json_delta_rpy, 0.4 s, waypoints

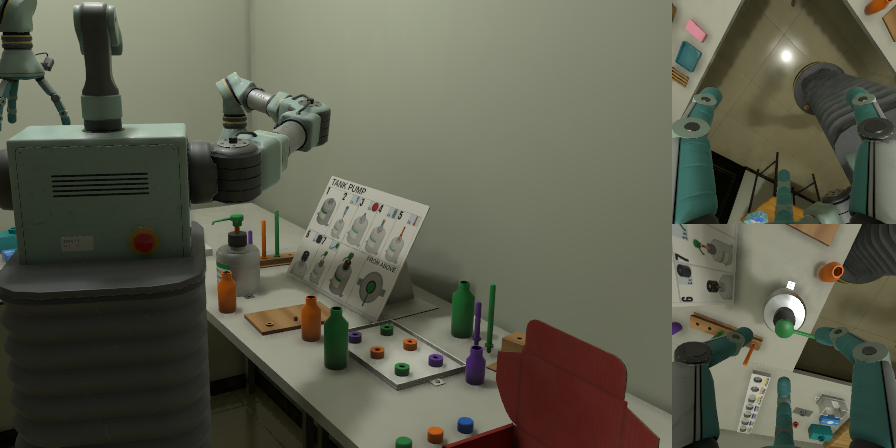R 592 -251 277, 0 0 -100, -12 99 0, 79, tips 0 -48 147, 41 23 146, -41 24 147. L 406 201 473, 0 0 -100, 0 -100 0, 142, tips 0 82 147, 71 -41 147, -71 -41 147. Base. Camera -1294 -147 687, 95 -18 -26, -19 -98 1

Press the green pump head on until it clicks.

{"right": {"position": {"x": 0.5, "y": 0.1, "z": 9.3}, "rotation": {"roll": 0.0, "pitch": 0.1, "yaw": 0.0}, "grip": 0.56, "thumb": {"thumb_x": 0.0, "thumb_y": 0.1, "thumb_z": 0.1}, "index": {"index_x": 0.5, "index_y": 0.1, "index_z": 0.0}, "middle": {"middle_x": 0.0, "middle_y": -0.3, "middle_z": 0.5}}, "left": {"position": {"x": 0.2, "y": -0.1, "z": -0.2}}}
